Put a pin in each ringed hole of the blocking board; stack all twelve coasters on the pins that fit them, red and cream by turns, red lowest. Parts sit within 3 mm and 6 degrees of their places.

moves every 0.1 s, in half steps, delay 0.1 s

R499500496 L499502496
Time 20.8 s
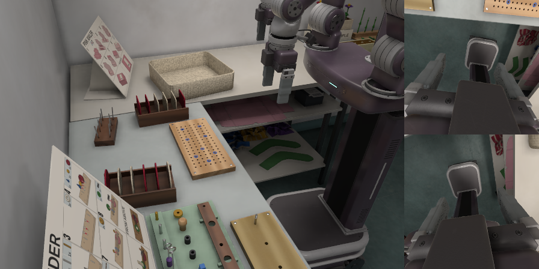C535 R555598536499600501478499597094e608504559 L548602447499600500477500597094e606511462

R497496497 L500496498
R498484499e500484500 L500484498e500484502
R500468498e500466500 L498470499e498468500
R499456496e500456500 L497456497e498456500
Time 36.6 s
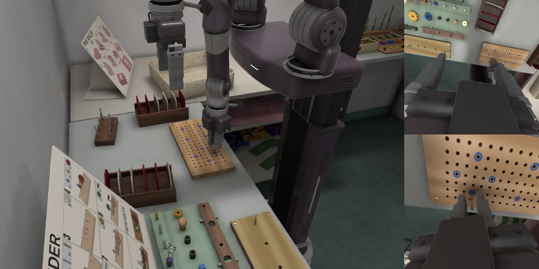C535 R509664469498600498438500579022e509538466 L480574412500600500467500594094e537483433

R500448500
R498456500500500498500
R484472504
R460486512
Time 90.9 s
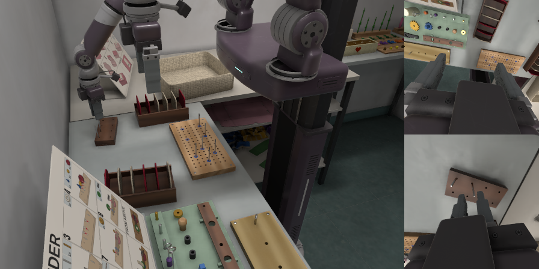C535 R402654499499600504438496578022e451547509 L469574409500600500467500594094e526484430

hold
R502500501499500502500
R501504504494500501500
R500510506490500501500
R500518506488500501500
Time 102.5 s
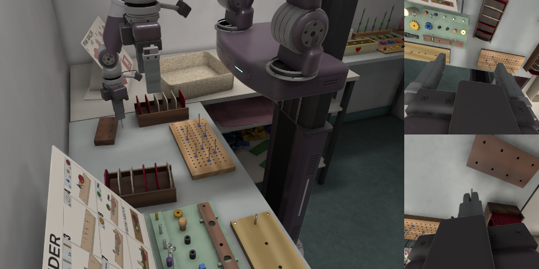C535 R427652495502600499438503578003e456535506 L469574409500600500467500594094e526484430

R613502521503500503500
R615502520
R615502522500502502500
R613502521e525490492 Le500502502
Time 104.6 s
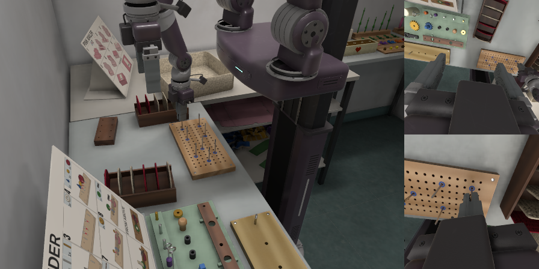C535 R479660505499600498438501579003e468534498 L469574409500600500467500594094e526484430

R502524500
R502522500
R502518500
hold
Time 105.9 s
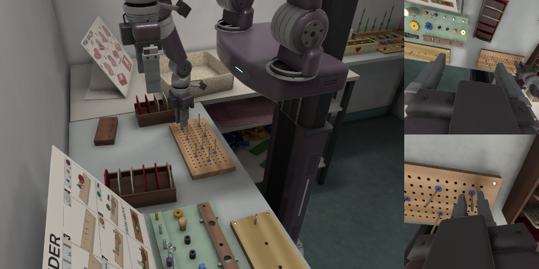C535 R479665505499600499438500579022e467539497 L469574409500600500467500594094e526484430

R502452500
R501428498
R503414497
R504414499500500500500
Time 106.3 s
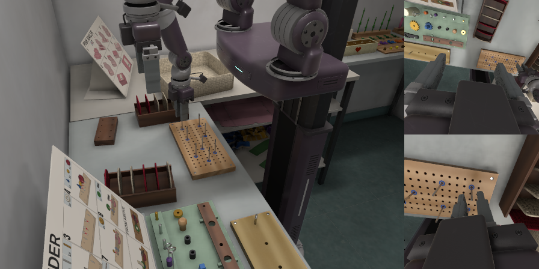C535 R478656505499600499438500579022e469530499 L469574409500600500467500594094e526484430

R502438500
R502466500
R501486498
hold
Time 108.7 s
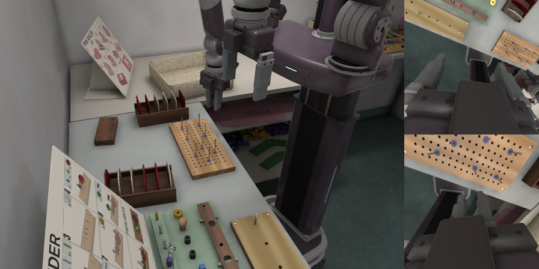C535 R511642496499600499421500562022e507515493 L525574400499600500445500584094e575484435

B448506553
B459505541
B470504530
B485502516
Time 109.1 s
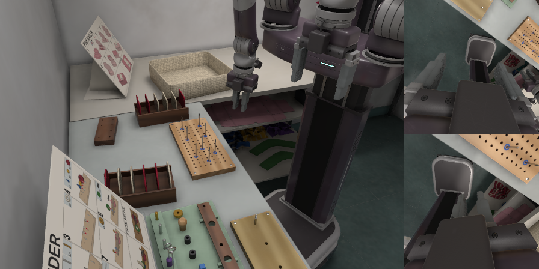C535 R531642495499600499413500550022e529516490 L558574401499600500434500575094e605484444

hold
hold
hold
hold
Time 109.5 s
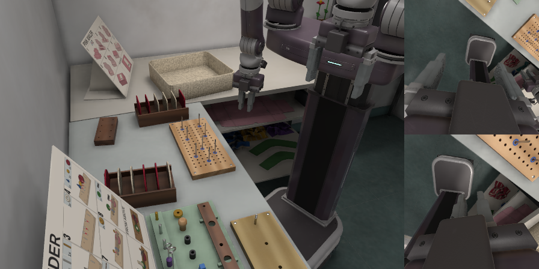C535 R536642495499600499411500546022e533516490 L566575403500600500431500572094e610484446

hold
hold
hold
hold
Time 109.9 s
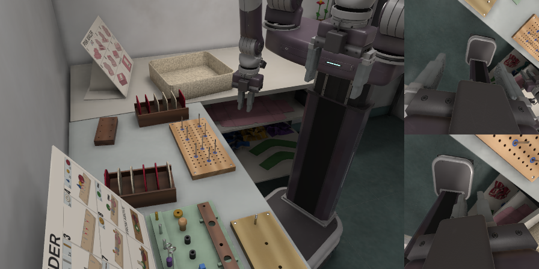C535 R536642495499600499411500546022e532516490 L567574403500600499431500572094e610484446

hold
hold
hold
R496498499499504502500
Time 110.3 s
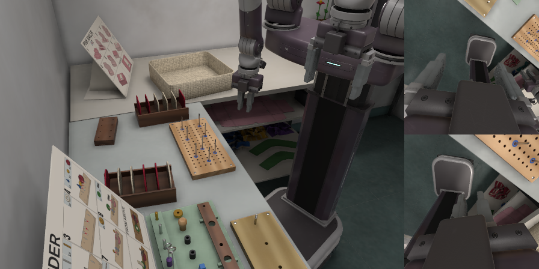C535 R535643494500600499411500546022e532516490 L566575402500600500431500572094e610484446

R480500493496514507500
R455502487493528512500
R432504482490540517500
R407502484489554523500e482508517 Le500498500
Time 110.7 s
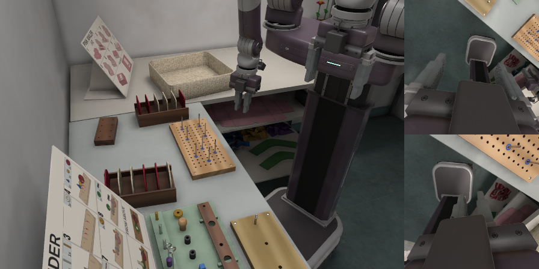C535 R531643493495600496416498555022e531516491 L566575403500600500431500572094e610484446

R387498494488566532500e481510523 Le500498498
R370490508489578536500e478510526 Le500498498
R361484531490586540500e474512527 Le500498498
R360478556492592541500e473512532 Le498498499
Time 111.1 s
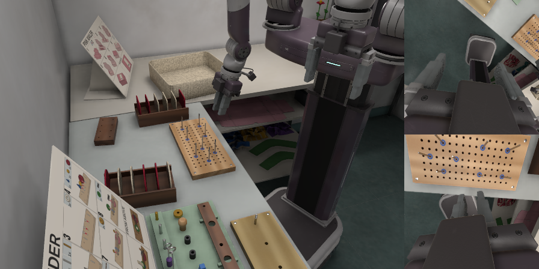C535 R508643491473596495450490586022e526518496 L566575403500600500431500572094e610484446

R370472583496596540500e473514534 Le498498499
R390470602499600537500e476514535 Le498498499
R418470616501600535500
R446472621504598530500
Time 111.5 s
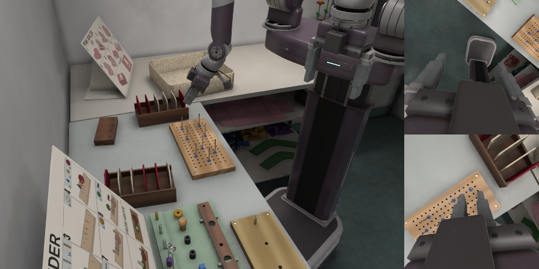C535 R481638507452586518518489598022e520520503 L566575403500600500431500572094e609483446

R472476617504594524500
R495482600503586518500
R509486582501574512500
R519490565502562508500
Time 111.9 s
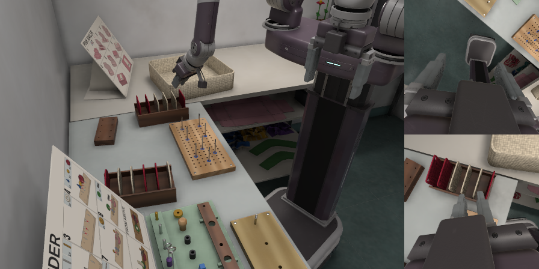C535 R474634528459578546571496571022e513522509 L566575403500600500431500572094e609483446

R520494546501548504500
R516496529500532502500
R510498514500518502500
R505498505
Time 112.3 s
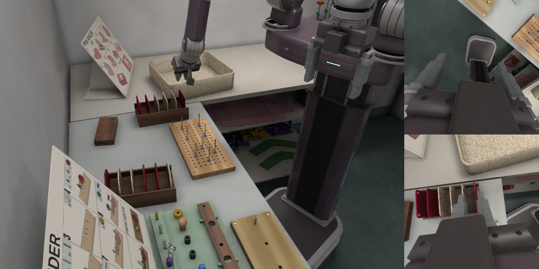C535 R477633540478577560594499535022e509522513 L566575403500600500431500572094e609483446

hold
hold
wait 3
R500496502
hold
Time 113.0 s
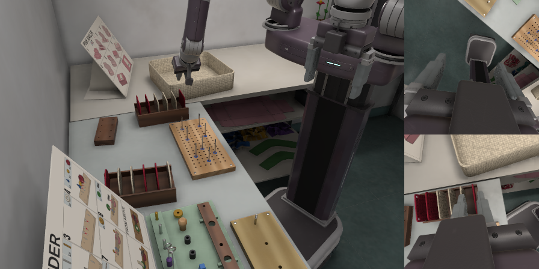C535 R477633541479577561595500532022e509522513 L566575403500600500431500572094e609483446

hold
hold
R502504501
R503512503
R501530506
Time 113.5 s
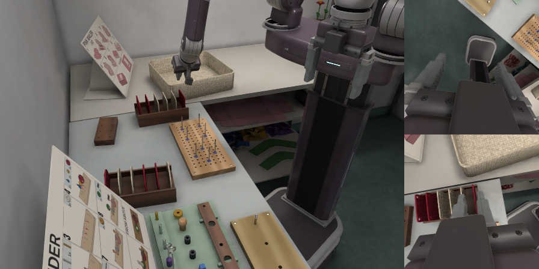C535 R477633541479577561595500532022e509522513 L566575403500600500431500572094e609483446

R498546509
R497558511
R499562513
R501562512
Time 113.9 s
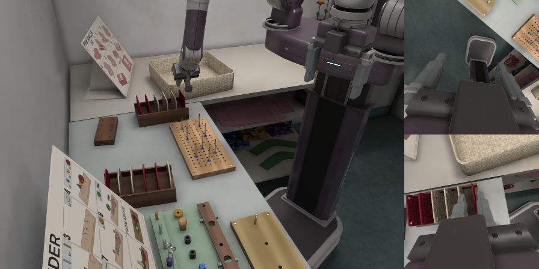C535 R477642543480576561595500532022e505531513 L566575403500600500431500572094e609483446

R501554510
R500536506
R501520504
hold
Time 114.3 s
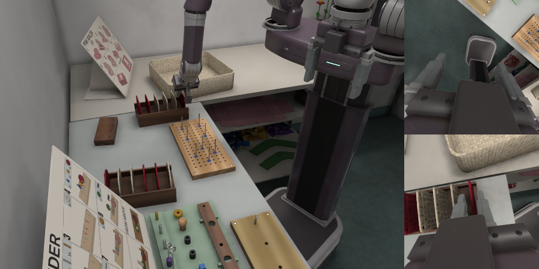C535 R476653545480576561595499532022e503541514 L566575403500600500431500572094e609483446

R502500500
hold
R502498500498500500478
hold
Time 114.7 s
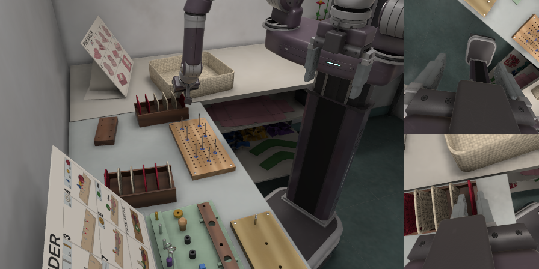C535 R476654545479577561595500532022e502542514 L566575403500600500431500572094e609483446

hold
hold
R502496501
R502488501
R502476501
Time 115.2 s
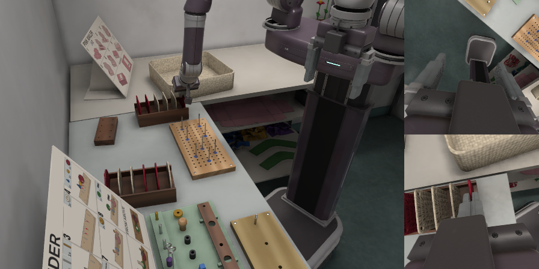C535 R476654545479577560595500532004e502542514 L566575403500600500431500572094e609483446

R500448500
R502420500
R502402501
R502394501
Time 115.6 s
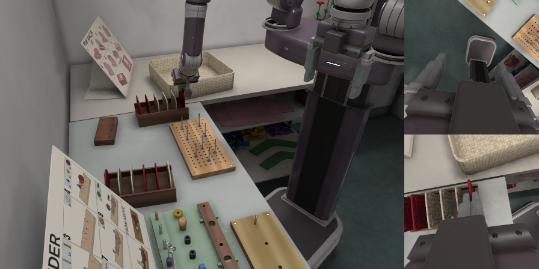C535 R476645545479577560595500533004e504532515 L566575403500600500431500572094e609483446

R502396501
R502404500
R505434495500500506500
R509466487496502516500
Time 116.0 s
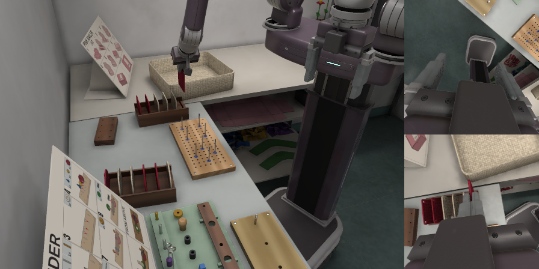C535 R476624545479577560595501533004e511514517 L566575403500600500431500572094e609483446

R515500478492502525500
R517518469489502532500
R520528464487500536500
R520528464485500539500
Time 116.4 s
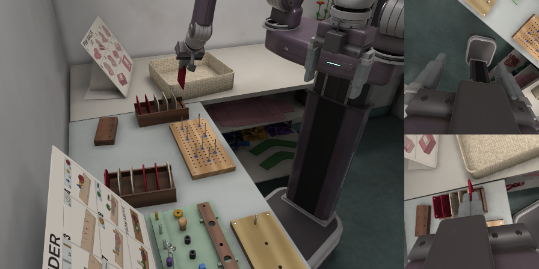C535 R478622540467576557593517531004e517512515 L566575403500600500431500572094e609483446

R520528464485500539500
R520528464485500539500
R520526466487502538500
R520526466485502539500
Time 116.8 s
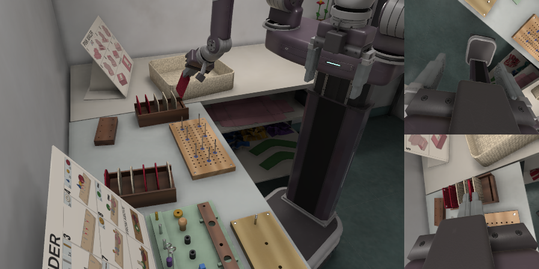C535 R482628532447569549585545528004e524520510 L566575403500600500431500572094e609483446

R522526465485500539500
R522526465487500538500e541564465 Le500498500
R522524465487500538500e539568459 Le500498498
R522524465485500539500e533570450 Le500498498
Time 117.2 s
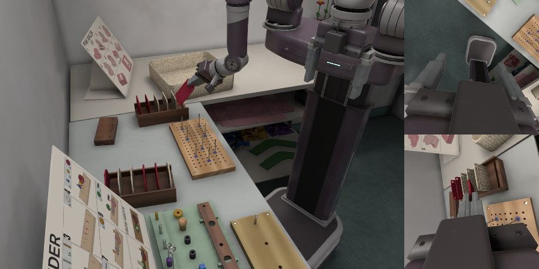C535 R486634525430556544569569522004e531532502 L566575403500600499431500572094e609483446

R520524466485500539500
R520524464487500538500
R522524465487502536500
R525524467487500536500
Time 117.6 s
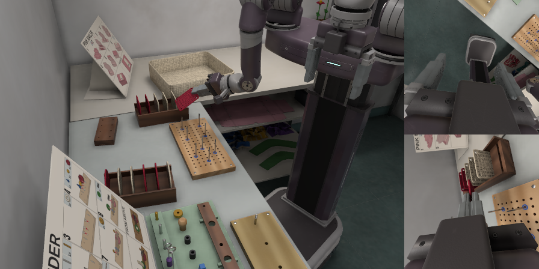C535 R490639517417539539547587514004e539548492 L566575402500600500431500572094e609483445

R523524467487500536500
R523524467487500538500
R523526467487500536500
R522528472488500532500
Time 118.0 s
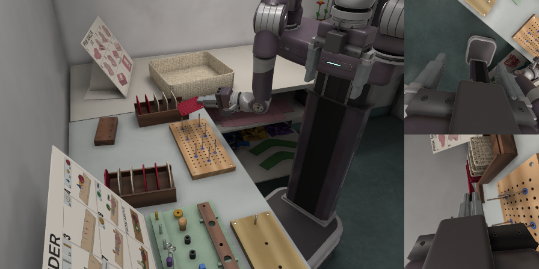C535 R495644510409518537522597505004e548565487 L566575403500600499431500572094e609483446

R516528481491500523500
R508524490495500512500
R503514497497498505500
hold
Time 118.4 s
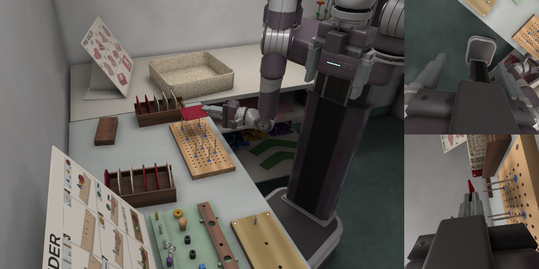C535 R498650505407504537504600499004e554579486 L566575402500600500431500572094e609483446

hold
hold
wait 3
R499500502
hold
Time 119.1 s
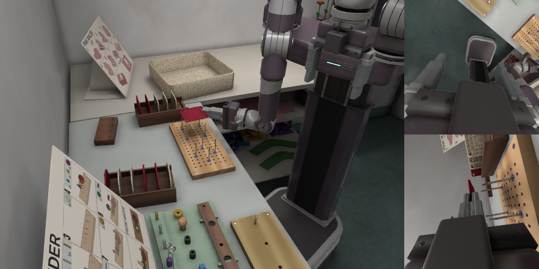C535 R498650505407504536503600498004e554580486 L566575402500600500431500572094e609483445

hold
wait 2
R500502500
R500506498
R500512498498500499500
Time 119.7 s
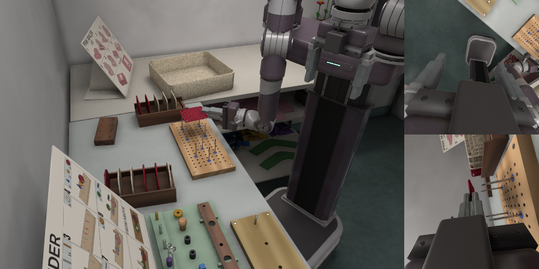C535 R498651505407504536503600498004e554580486 L566575403500600500431500572094e609483445

R498514499498498499500
R497512497
R500512498
R500516502
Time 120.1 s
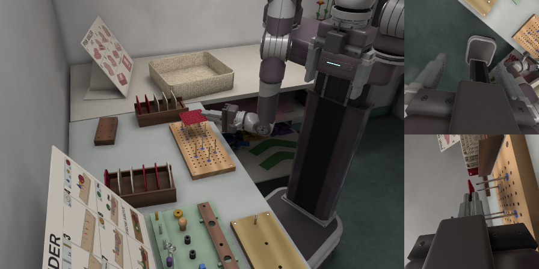C535 R497654504406504535504600498004e554582487 L566575402500600500431500572094e609483445

R500522502498500499500
R500526502497500497500
R500530502499500494500
R500532502498498492500
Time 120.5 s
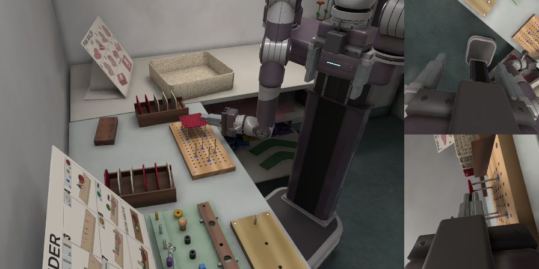C535 R497658504407506535505600497004e554586487 L566575402500600500431500572094e609483445

R503532503496498491500
R502530501496500491500
R500520502496500493500
R500510502
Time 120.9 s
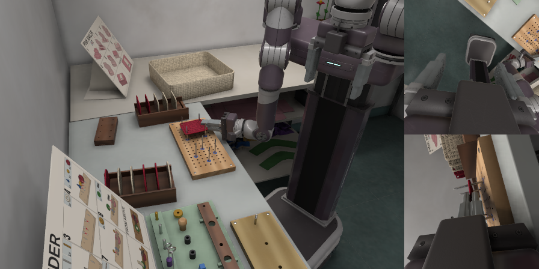C535 R498665504407511535510599495004e554590488 L566575403500600500431500572094e609483445

R500502502500500498500
R500500502
hold
hold
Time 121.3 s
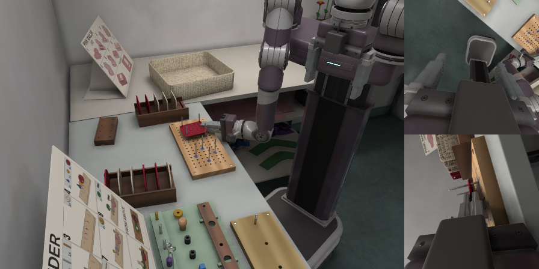C535 R497666504407514535512599494004e554590488 L566575402500600500431500572094e609483445

hold
hold
Re496500484 Le500500498
R500498502500500500511
Re494500485
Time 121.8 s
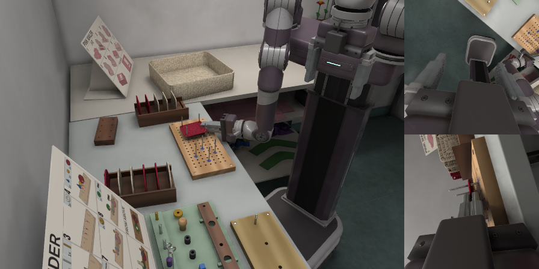C535 R497666504407514535512599494004e553590487 L566575403500600500431500572094e609483445

R501498504
R506498507
R515498509
R528498513
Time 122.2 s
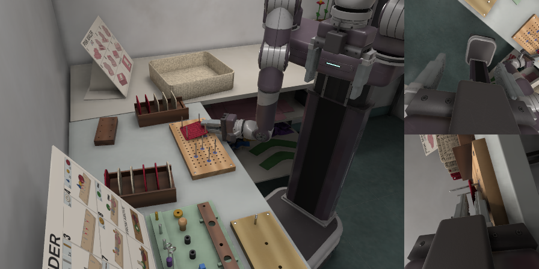C535 R498666505407514535512599494015e553590485 L566575402500600500431500572094e609483446

R537494517
R531478515
R518458508500500500505
R506434507501500498500
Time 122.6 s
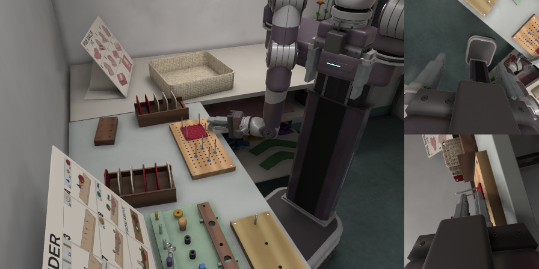C535 R504663507407514534513599494015e558588485 L567575402500600500431500572094e609483446

R496418507503500495500
R483426513507500486500
R472446521510500475500
R466470527514500467500
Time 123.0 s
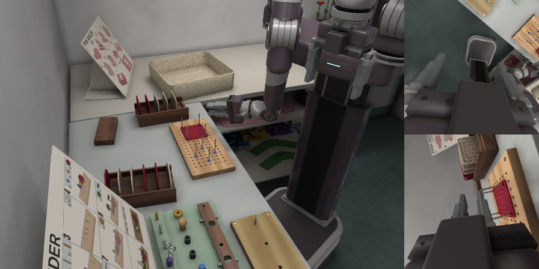C535 R502649509408520534521598497020e557571482 L566575402500600500431500572094e609483446

R464486530516500465500
R464494530516498465500
R464496530516498465500
R466496529513498464500
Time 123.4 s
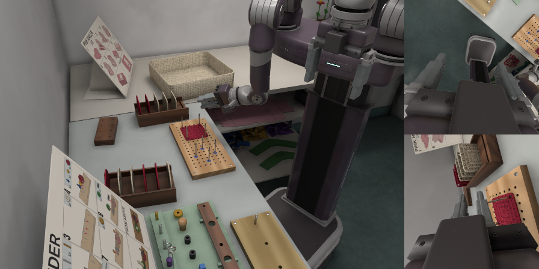C535 R495646515416539536545589508020e543557486 L566575403500600500431500572094e609483446

R469494531513498464500
R469494531515498463500
R469494531515500463500
R468494529515500463500
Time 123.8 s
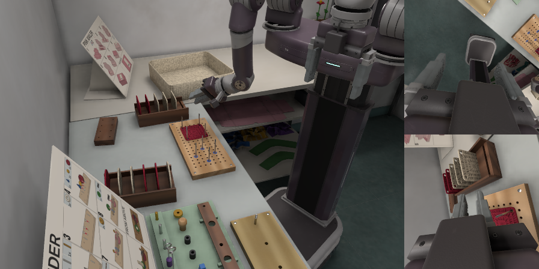C535 R489646520426554540564575517020e530546493 L566575403500600500431500572094e609483446

R468494529513498464500
R469494531513498464500
R469492531513498464500
R471492530515498463500
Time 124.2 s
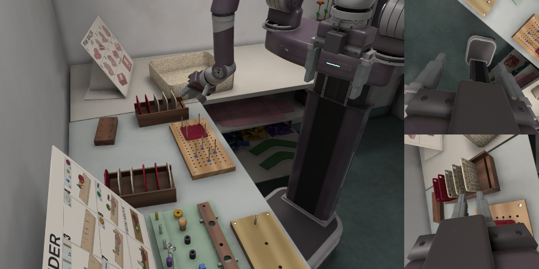C535 R481645527444569547583550525020e519537501 L566575403500600500431500572094e609483446

R471492530515498463500
R471492530515498463500
R470490528515498463500
R470490528513498464500
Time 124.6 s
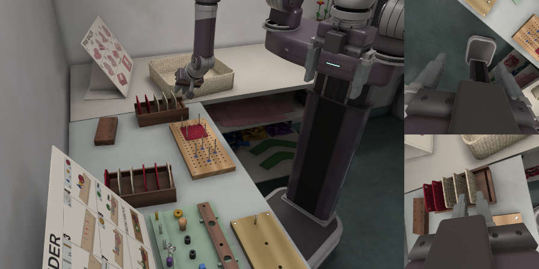C535 R474644533463575554592524530020e510532507 L566575403500600500431500572094e609483446

R472490528512498466500
R481492521511498477500
R490496511507498486500
hold
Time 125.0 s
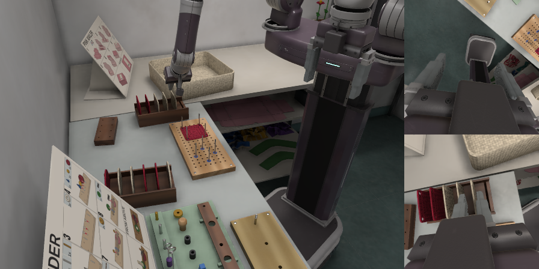C535 R469642538479577560595502532020e502532511 L566575403500600500431500572094e609483446

R502496501
hold
hold
hold
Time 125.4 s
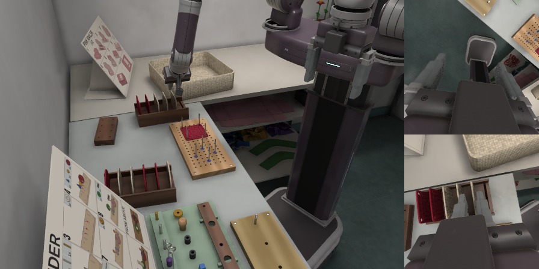C535 R469642539480577561595500532020e502532511 L566575403500600500431500572094e609483446

hold
R500502502
R501510504
R500524508
R499538511
R497546513
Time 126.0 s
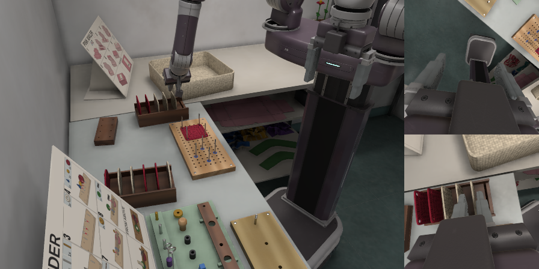C535 R469645539480577561595500532020e501534511 L566575403500600500431500572094e609483446

R499544513
R501530510500498500500
R501516504
hold
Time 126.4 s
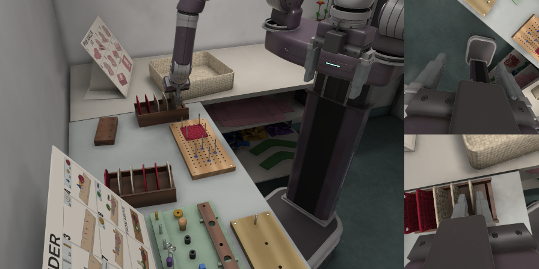C535 R468654542480577561595500532020e498542512 L566575403500600500431500572094e609483446

hold
R502498501
R502498501500500500480
hold
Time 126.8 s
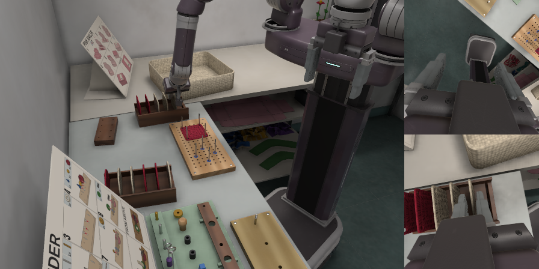C535 R468654542479577561594500533020e498543512 L566575403500600500431500572094e609483446

hold
hold
R502494500
R502486500
